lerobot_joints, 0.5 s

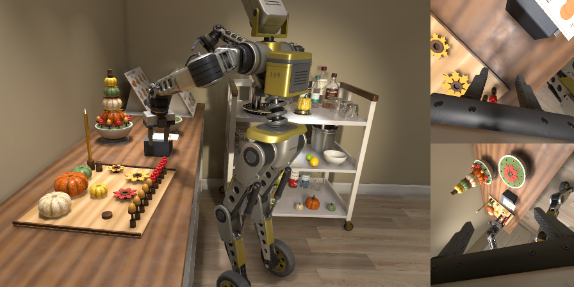R joints 87 26 -57 53 -65 96 -134, 557 -97 395, -12 75 -65, -26 -65 -71, 110. L joints 91 123 -117 131 73 -61 -6, 206 438 116, 17 -5 -98, -28 -96 0, 50. Torso joints 438. Base. Camera -742 1089 520, 66 -67 -34, -71 -71 4
{"right_j1.pos": 86.7, "right_j2.pos": 25.5, "right_j3.pos": -56.9, "right_j4.pos": 52.7, "right_j5.pos": -64.5, "right_j6.pos": 95.6, "right_j7.pos": -133.6, "right_grip.pos": 100, "left_j1.pos": 91.2, "left_j2.pos": 123.2, "left_j3.pos": -116.7, "left_j4.pos": 130.9, "left_j5.pos": 73.2, "left_j6.pos": -61.4, "left_j7.pos": -6.1, "left_grip.pos": 45, "t1.pos": 438.0, "forward.pos": 0.0, "left.pos": 0.0, "turn_left.pos": 0.0}

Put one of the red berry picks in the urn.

{"right_j1.pos": 86.8, "right_j2.pos": 25.5, "right_j3.pos": -56.9, "right_j4.pos": 52.6, "right_j5.pos": -64.6, "right_j6.pos": 95.7, "right_j7.pos": -133.5, "right_grip.pos": 100, "left_j1.pos": 83.6, "left_j2.pos": 137.4, "left_j3.pos": -116.9, "left_j4.pos": 130.0, "left_j5.pos": 76.9, "left_j6.pos": -53.3, "left_j7.pos": -21.6, "left_grip.pos": 22, "t1.pos": 437.9, "forward.pos": -0.3, "left.pos": 0.0, "turn_left.pos": 0.0}
